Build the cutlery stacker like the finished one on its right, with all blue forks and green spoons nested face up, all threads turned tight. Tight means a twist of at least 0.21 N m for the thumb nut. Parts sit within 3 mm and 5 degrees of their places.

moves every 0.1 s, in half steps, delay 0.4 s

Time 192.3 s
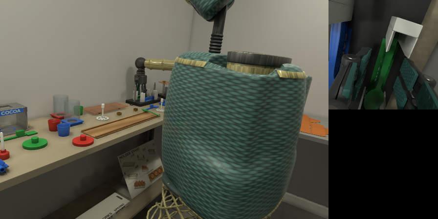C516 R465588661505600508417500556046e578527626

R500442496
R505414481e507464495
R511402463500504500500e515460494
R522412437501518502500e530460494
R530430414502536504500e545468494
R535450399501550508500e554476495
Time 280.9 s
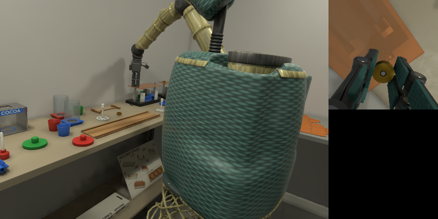C516 R457565634500600500498500400027e523445555

R502502499499534498500
hold
hold
R500502500500504500519
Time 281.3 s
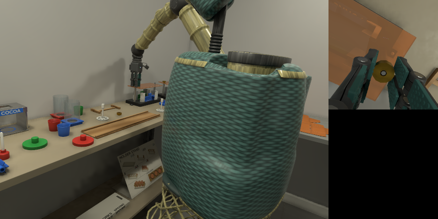C516 R457565634500600500460500408027e517446549

hold
hold
hold
hold
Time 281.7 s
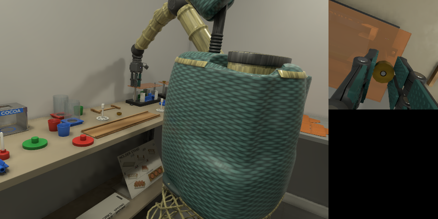C516 R457565634500600500451500413027e514447547

hold
R502496499
R500470500
R498444494500496500504
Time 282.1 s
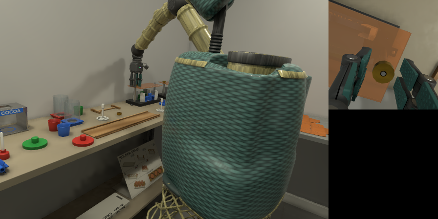C516 R457565634500600500450500413046e514447547

R493432466500480500500
R488438434500458500500e537458463
R483456416500432500500e549456471
R482478412497412499500e554464489
R483496416497404499500e554472504
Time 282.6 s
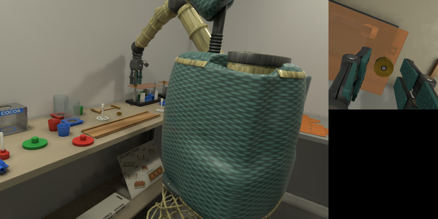C516 R457559633500600500451500413047e516444545

R483504421498400501500
R485512420498400501500
R484516424498402501500
R486524428497402499500e539500542
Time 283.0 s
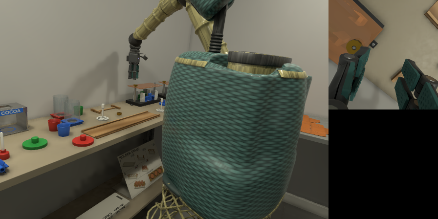C516 R454549617501600501496501400050e525436538

R485528433496402500500
R486534434496402502500
R486538434498402501500e521516552
R489544435498400501500e513524557
